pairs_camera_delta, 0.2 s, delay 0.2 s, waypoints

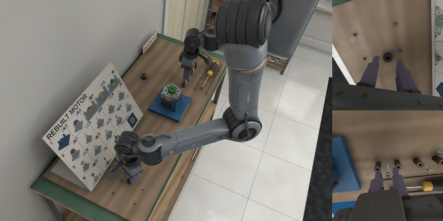R 100 -169 1453, -6 63 77, 36 -71 60, 23. L -131 238 1124, -6 63 77, -64 -62 45, 37. Base. Camera 1087, 6 -63 -78

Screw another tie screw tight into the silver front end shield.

R: position x=+0 y=+0 z=+0 rotation rx=+0.0 ry=-0.2 rz=-0.2 grip=-18 | L: position x=+0 y=+0 z=+0 | base forward=+0 left=+0 turn_left=+0.0
